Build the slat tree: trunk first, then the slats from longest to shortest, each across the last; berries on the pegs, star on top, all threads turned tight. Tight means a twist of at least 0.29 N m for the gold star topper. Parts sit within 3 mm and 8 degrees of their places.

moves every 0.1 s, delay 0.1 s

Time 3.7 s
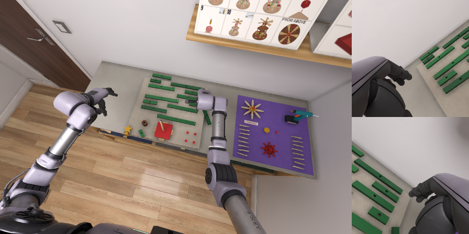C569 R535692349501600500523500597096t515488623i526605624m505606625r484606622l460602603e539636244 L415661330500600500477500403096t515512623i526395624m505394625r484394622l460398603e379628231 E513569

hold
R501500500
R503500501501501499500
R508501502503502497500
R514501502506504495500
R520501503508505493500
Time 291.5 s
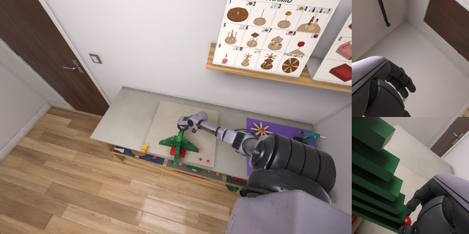C558 R511734372500600500407500536006t515532625i522560626m505544568r488541561l473539555e575644308 L395639208436572527557568454042t515482624i523424625m505425625r487424622l466424609e504655152 E440558

Rt500499500
Rt500499500i500501500
Rt500497500i500503500
Rt500494500i500506500m500500502r500500502l500500501
Rt500496500m500500504r500499503l500499503
Rm500500505r500499504
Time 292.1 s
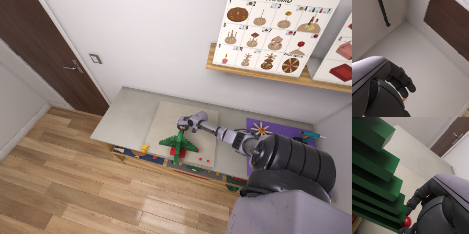C558 R511734372500600500407500536012t515527625i522564626m505544568r489541561l473539555e575644308 L395639208436572527557567454042t515482624i523424625m505425625r487424622l466424609e504655152 E440558

Rl500499503
Rm500500502r500500502
R500499500
R500495502m500500501
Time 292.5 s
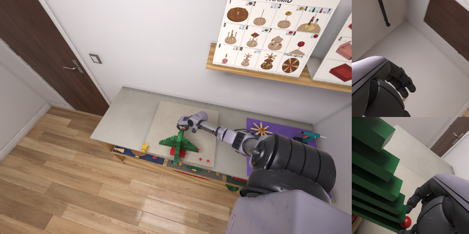C558 R511734372500600500407500536015t515525625i522567626m505544574r489540566l473537559e575644308 L395639208436572527557567454042t515482624i523424625m505425625r487424622l466424609e504655152 E440558

R502489503
R506483504500502500500i500501500
R512481503500506500500
R520485495500511500500
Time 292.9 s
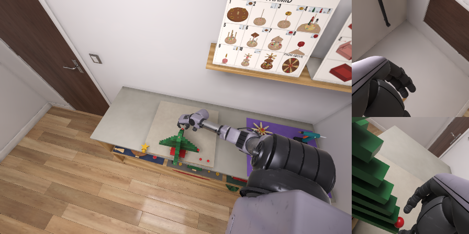C558 R513728373500600500408500539016t515525625i522568626m505544574r489540566l473537559e579643308 L395639208436572527557568454042t515482624i523424625m505425625r487424622l466424609e504655152 E440558

R526491484500516500500
R530495477500519500500
R530496477500519500500
R530496477500519500500
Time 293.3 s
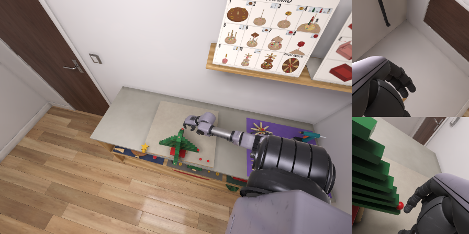C558 R524724367500600500419500559016t515525625i522568626m505544574r489540566l473537559e593639303 L395639208436572527557567454042t515482624i523424625m505425625r487424622l466424609e504655152 E440558

R530496477500519500500
R530496477500519501500
R530496478500519501500
R531497477500520500500
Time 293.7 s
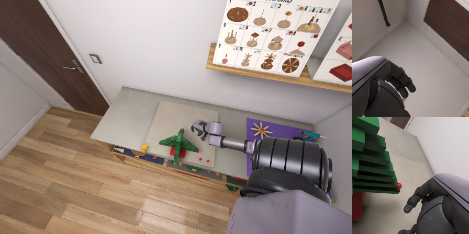C558 R537722358500600500438500578016t515525625i522568626m505544574r489540566l473537559e605635294 L395639208436572527557567454042t515482624i523424625m505425625r487424622l466424609e504655152 E440558

R530497477500519500500
R530496477500519500500
R530496478500519500500
R529496478500519500500
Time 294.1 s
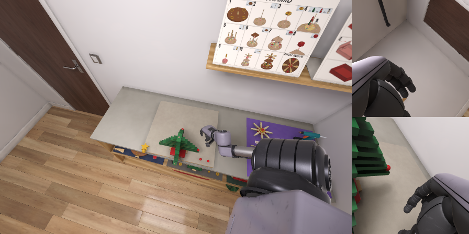C558 R550720348500600500462500593016t515525625i522568626m505544574r489540566l473537559e614629287 L395639208436572527557567454042t515482624i523424625m505425625r487424622l466424609e504655152 E440558

R525499479500519500500
R514507479500519500500
R500516479500519500500
R490523479499519500500
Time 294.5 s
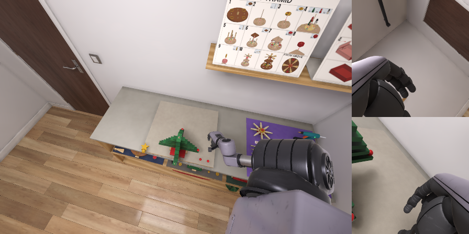C558 R558722339500600501489499599016t515525625i522568626m505544574r489540566l473537559e618627277 L395639208436572527557567454042t515482624i523424625m505425625r487424622l466424609e504655152 E440558

R485525480499519500500
R483526480500519500500
R482527480500519500500
R483527480500518500500
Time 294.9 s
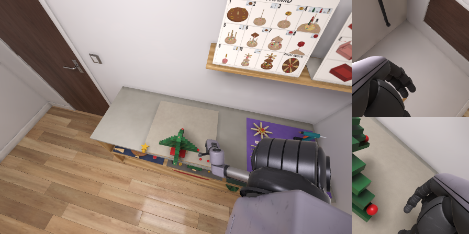C558 R552732330500600500517500598016t515525625i522568626m505544574r489540566l473537559e604641263 L395639208436572526557568454042t515482624i523424625m505425625r487424622l466424609e505655152 E440558

R484526480500518500500
R486521483500515500500
R489516488500511499500
R495509494500506499500
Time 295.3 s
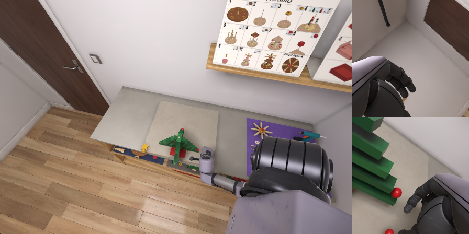C558 R545742323500600500540500592016t515525625i522568626m505544574r489540566l473537559e589649256 L395639208436572526557568454042t515482624i523424625m505425625r487424622l466424609e505655152 E440558

hold
R501500500
hold
hold
R500505500
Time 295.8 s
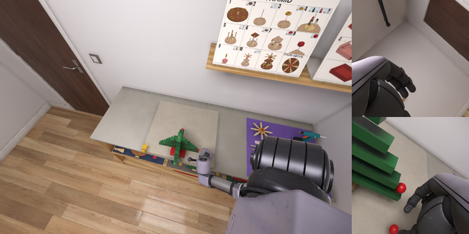C558 R545744322500600500543499590016t515525625i522568626m505544574r489540566l473537559e585650255 L395639208436572527557568454042t515482624i523424625m505425625r487424622l466424609e504655152 E440558

R501511500
R500517500500500501500
R500520500
R500519499
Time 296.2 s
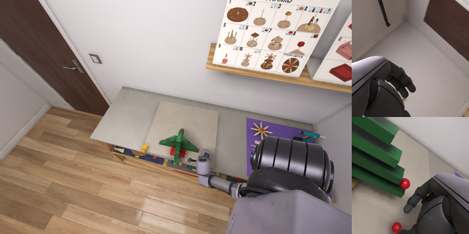C558 R545748322500600500543500590016t515525625i522568626m505544574r489540566l473537559e583651256 L395639208436572527557567454042t515482624i523424625m505425625r487424622l466424609e504655152 E440558

R500514499
R500509500
R500505501
hold
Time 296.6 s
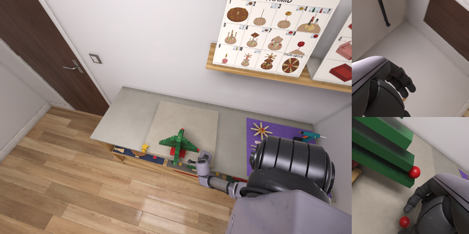C558 R545754321500600500543500590016t515525625i522568626m505544574r489540566l473537559e580653258 L395639208436572527557567454042t515482624i523424625m505425625r487424622l466424609e505655152 E440558

hold
R500500499
R500500498t500504500i500497500
Rt500507500i499494500
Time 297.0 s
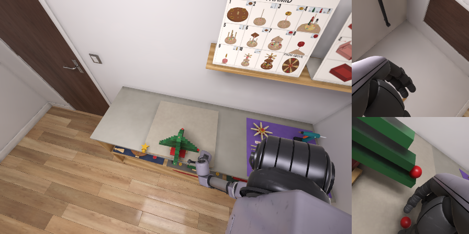C558 R545754321500600500543500590016t515525625i522568626m505544574r489540566l473537559e580653258 L395639208436572527557568454042t515482624i523424625m505425625r487424622l466424609e504655152 E440558

Ri499494500
Rt500507499i499493499
R501500501t500508499i499493499
Rt500504500i500496500
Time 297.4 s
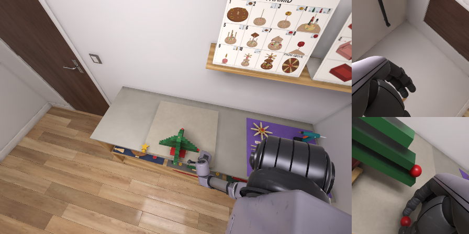C558 R545754321500600500543500590006t515531625i522561626m505544574r489540566l473537559e580653258 L395639208436572527557567454042t515482624i523424625m505425625r487424622l466424609e504655152 E440558

Rt501505498i500496498m500500499r500500499l500500499
Ri500496498m500500497r500500497l500500498
Rl500500497
Rm500500497r500500497
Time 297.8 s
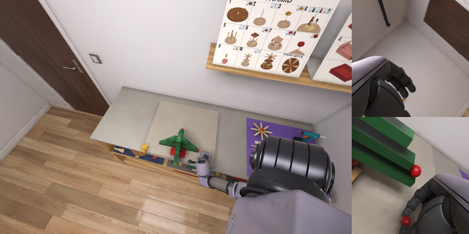C558 R545754321500600500543500590005t515532624i522560625m505544572r489540564l473537558e580653258 L395639208436572527557567454042t515482624i523424625m505425625r487424622l466424609e504655152 E440558

Rt501504499m500500497r500501498l500501498
hold
hold
R500497500
R500493500
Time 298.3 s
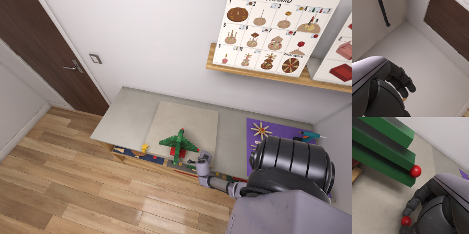C558 R545754321500600500543500590005t515532624i522560625m505544569r489541561l473538556e580653258 L395639208436572527557568454042t515482624i523424625m505425625r487424622l466424609e504655152 E440558

R500486500
R499480500
R500481500
R500485500
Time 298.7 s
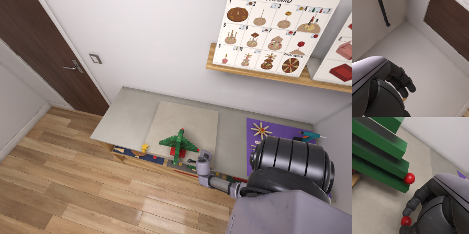C558 R545749321500600500543500590005t515532624i522560625m505544569r489541561l473538556e583651256 L395639208436572527557568454042t515482624i523424625m505425625r487424622l466424609e504655152 E440558

R500492500
hold
hold
hold
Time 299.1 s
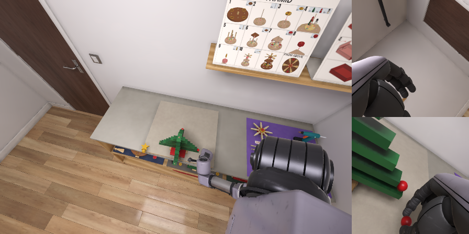C558 R545745321500600500543500590005t515532624i522560625m505544569r489541561l473538556e585650255 L395639208436572527557567454042t515482624i523424625m505425625r487424622l466424609e504655152 E440558

R502488498500504500500
R505475495499508500500
R508461492499513501500
R510452491500516502500
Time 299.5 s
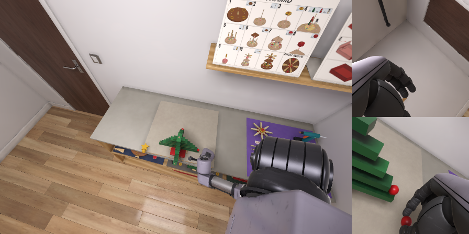C558 R546738320499600500550501587005t515532624i522560625m505544569r489541561l473538556e587649253 L395639208436572527557568454042t515482624i523424625m505425625r487424622l466424609e505655152 E440558

R510447490500518502500
R510447490500518501500
R510446490500518501500
R510448490499517501500
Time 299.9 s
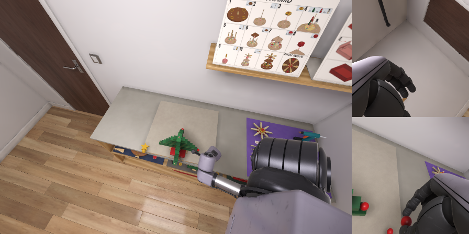C558 R550715316496600500570502571005t515532624i522560625m505544569r489541561l473538556e594645248 L395639208436572527557568454042t515482624i523424625m505425625r487424622l466424609e504655152 E440558

R510447490499518502500
R510447491500518502500
R509457492500515501500
R506469494500511500500
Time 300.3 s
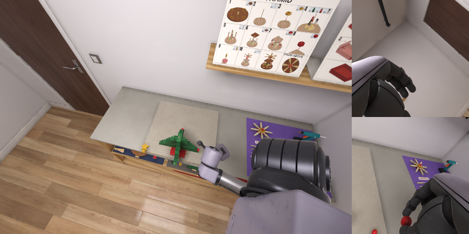C558 R554693312493600501586505551005t515532624i522560625m505544569r489541561l473538555e599641246 L395639208436572527557568454042t515482624i523424625m505425625r487424622l466424609e504655152 E440558

R503484497
R501494500
hold
hold
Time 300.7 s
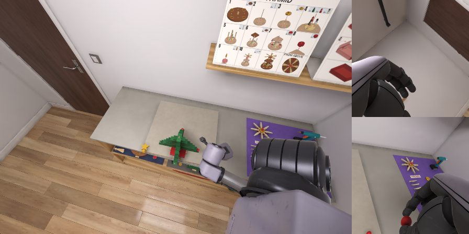C558 R556687311494600502589505545005t515532624i522560625m505544569r489541561l473538555e600641247 L395639208436572527557567454042t515482624i523424625m505425625r487424622l466424609e504655152 E440558

hold
hold
B502501499
B509504496
B519508491
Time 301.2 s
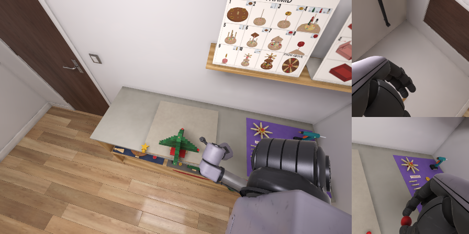C558 R555687311494600502589505545005t515532624i522560625m505544569r489541561l473538555e600641247 L395639208436572527557567453042t515482624i523424625m505425625r487424622l466424609e504655152 E440558

B529512487
B539515483
B547518480
B553521476
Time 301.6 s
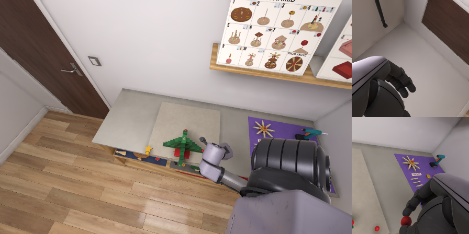C558 R553688309494600502590505544005t515532624i522560625m505544569r489541561l473538555e598642245 L391639209437572527557567453042t515482624i523424625m505425625r487424622l466424609e503656151 E440558

B558523474
B562524472
B565525471
B564525472
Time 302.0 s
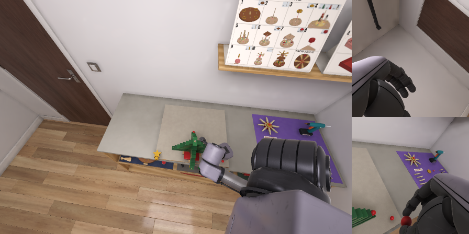C558 R550688312493600502590505544005t515532624i522560625m505544569r489541561l473538555e596642248 L387639211436572527557568453042t515482624i523424625m505425625r487424622l466424609e501656153 E440558

B563524472
B561523473
B556522475
B549519478
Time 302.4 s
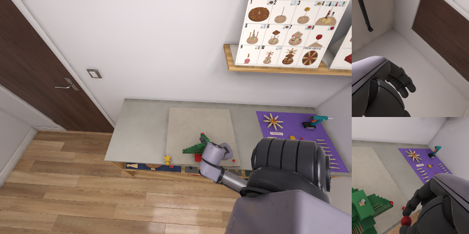C557 R551686309493600502590505543005t515532624i522560625m505544569r489541561l473538555e597639245 L388637210437572528556568452042t515482624i523424625m505425625r487424622l466424609e501653151 E440558

B542516481
R501500500 B534513485
B524510489
B514506494
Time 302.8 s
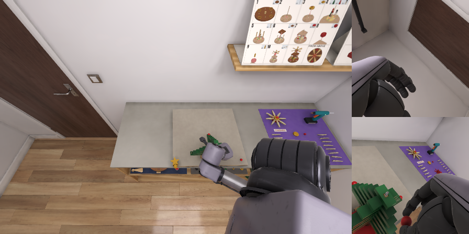C557 R555686309494600502589505545005t515532624i522560625m505544569r489541561l473538555e600640246 L393637208436572527557568453042t515482624i523424625m505425625r487424622l466424609e504654151 E440558

hold
hold
hold
hold
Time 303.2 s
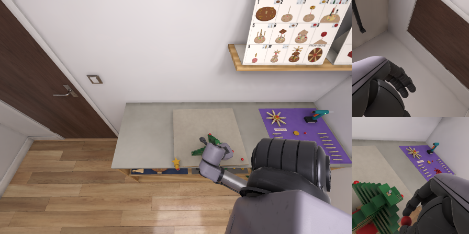C558 R558687309494600502589505545005t515532624i522560625m505544569r489541561l473538555e601641245 L397639207437572527557567453042t515482624i523424625m505425625r487424622l466424609e506655151 E440558

hold
hold
R502511495500504500500
R505523490499509499500
R507535485499515498500
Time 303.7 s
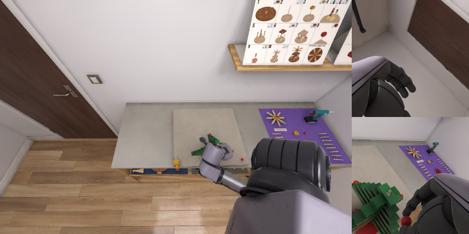C558 R558689308494600502590505543005t515532624i522560625m505544569r489541561l473538555e601641244 L396639207436572527557568453042t515482624i523424625m505425625r487424622l466424609e506655151 E440558

R508542483499518498500
R509546481499519498500
R511547480499519498500
R510545481499519498500
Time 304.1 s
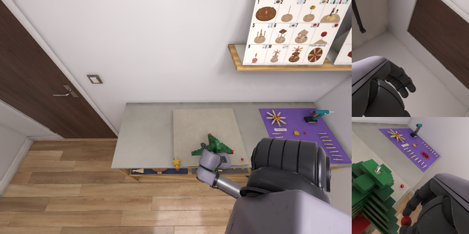C558 R562706301497600502598502520005t515532624i522560625m505544569r489541561l473538555e597642242 L396639207436572527557567453042t515482624i523424625m505425625r487424622l466424609e506655151 E440558

R510545481499519498500
R508536485499515499500
R506526488499511499500
R503513494499506500500
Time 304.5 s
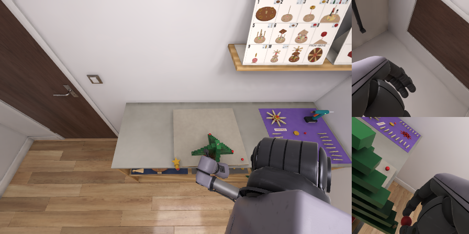C558 R566724294500600501600500494005t515532624i522560625m505544569r489541561l473538556e594645243 L396639207436572527557567453042t515482624i523424625m505425625r487424622l466424609e506655151 E440558

hold
hold
hold
R500501502
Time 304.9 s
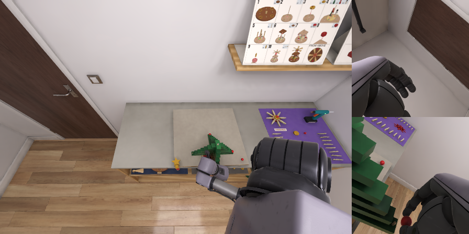C558 R566727292500600500599500489005t515532624i522560625m505544569r489541561l473538555e593645244 L396639207436572527557568453042t515482624i523424625m505425625r487424622l466424609e506655151 E440558

R500502505
R500504506
R501505506
R501505504
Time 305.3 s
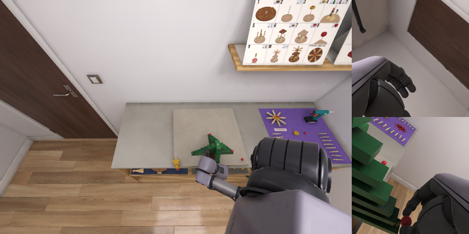C558 R567729294500600500599500489005t515532624i522560625m505544569r489541561l473538555e593646245 L396639207436572527557567453042t515482624i523424625m505425625r487424622l466424609e506655151 E440558

R500504502
R500504500
R500505500
R500505500
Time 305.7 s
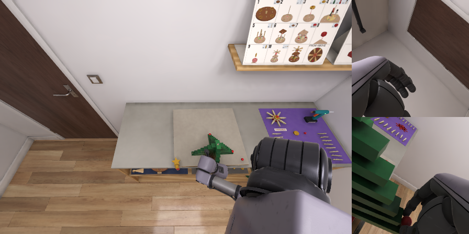C558 R567730295500600500599500489005t515532624i522560625m505544569r489541561l473538555e593646247 L396639207436572527557567453042t515482624i523424625m505425625r487424622l466424609e506655151 E440558

R500505500
R500505500
R500503500
hold
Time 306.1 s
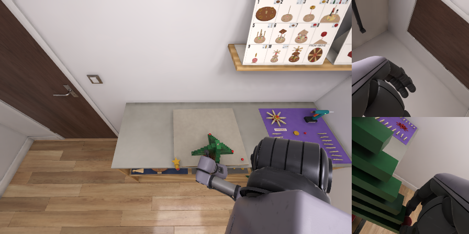C558 R567733295500600500599500489005t515532624i522560625m505544569r489541561l473538555e592647247 L396639207436572527557567453042t515482624i523424625m505425625r487424622l466424609e506655151 E440558

hold
R500501500
R499502500
hold
R499501499
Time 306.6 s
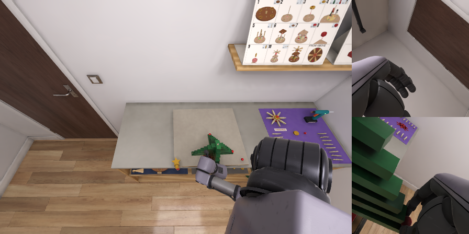C558 R566733295500600500599500489005t515532624i522560625m505544569r489541561l473538555e591647247 L396639207436572527557567453042t515482624i523424625m505425625r487424622l466424609e506655151 E440558

hold
hold
hold
Rt501502500i500497499
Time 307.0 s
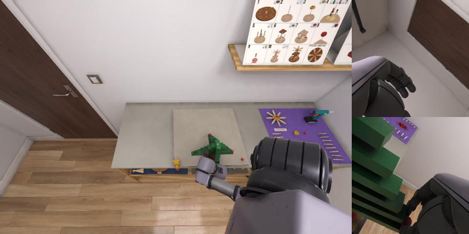C558 R566733294500600500599500489005t515532624i522560625m505544569r489541561l473538555e591647247 L396639207436572527557568453042t515482624i523424625m505425625r487424622l466424609e506655151 E440558

Rt500501500i500500501
Rt500499500i500501500
hold
Ri500501499
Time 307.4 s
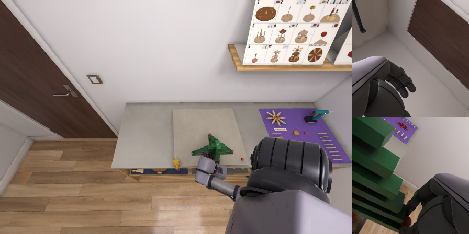C558 R566733294500600500599500489007t515531624i522561626m505544569r489541561l473538555e591647247 L396639207436572527557568453042t515482624i523424625m505425625r487424622l466424609e506655151 E440558

Rt500499500i500502500
Rt500496500i500505500
Rm500500501r500500501l500500501
Rm500500503r500499503l500499502
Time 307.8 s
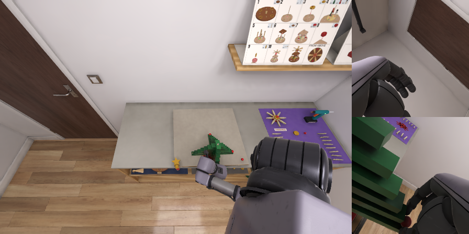C558 R566733294500600500599500489011t515528624i522565625m505544569r489541561l473538556e591647247 L396639207436572527557567453042t515482624i523424625m505425625r487424622l466424609e506655151 E440558

Rm500500504r500499503l500499503
R500497500r500499503
R500492498t500499500m500500502r500500502l500500502
R505484495500499500500t500498500i500501500
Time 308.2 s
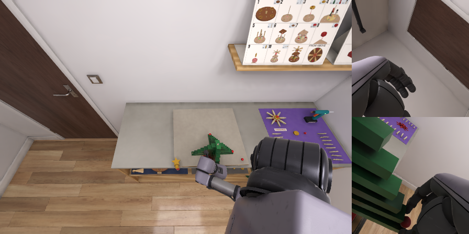C558 R566732294500600500599500489014t515527624i522567625m505544573r489540565l473537559e591647247 L396639207436572527557568453042t515482624i523424625m505425625r487424622l466424609e506655151 E440558

R512476493500498500500m500500501
R526473496500495499500i500501500
R539477504500492500500
R547487512500491500500
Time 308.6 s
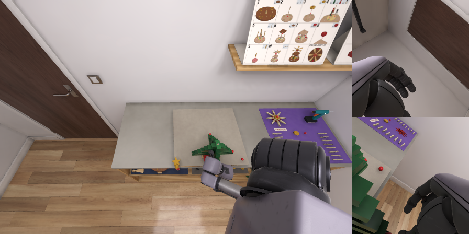C558 R574723293500600500600500494016t514525624i522568625m505544574r489540566l473538559e599642243 L396638207436572527557568453042t515482624i523424625m505425625r487424622l466424609e506655151 E440558

R547501518500490500500
R543514522500490500500
R543522526500490500500
R542525527500490500500
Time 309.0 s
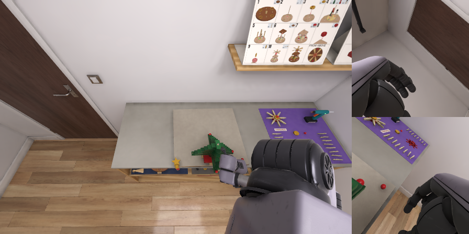C558 R593725301500600500600500508016t514525624i522568625m505544574r489540566l473538559e616631252 L396639207437572527557567453042t515482624i523424625m505425625r487424622l466424609e506655150 E440558

R543527527500490500500
R543527527500490500500
R541526527501490500500
R536522524501491500500
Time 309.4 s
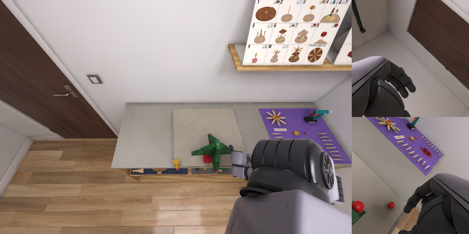C558 R611736312500600499597500523016t514525624i522568625m505544574r489540566l473538559e620628263 L396639207437572527557567453042t515482624i523424625m505425625r487424622l466424609e506655151 E440558

R529517518500493500500
R519511512500495500500
R508505505
hold
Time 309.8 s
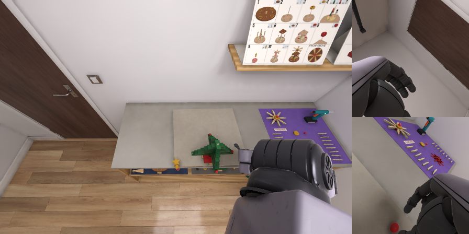C558 R622743319500600500595500532016t514525624i522568625m505544574r489540566l473538559e619629268 L396639207436572527557567453042t515482624i523424625m505425625r487424622l466424609e506655151 E440558

hold
hold
R500505499
R501512499
R501519499
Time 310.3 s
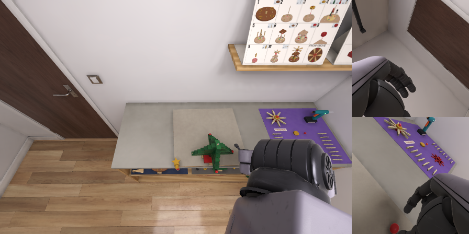C558 R622744319500600500595500532016t514525624i522568625m505544574r489540566l473538559e619629268 L396639207436572527557567453042t515482624i523424625m505425625r487424622l466424609e506655151 E440558

R500521500
R500519500
R500514500
R501509501
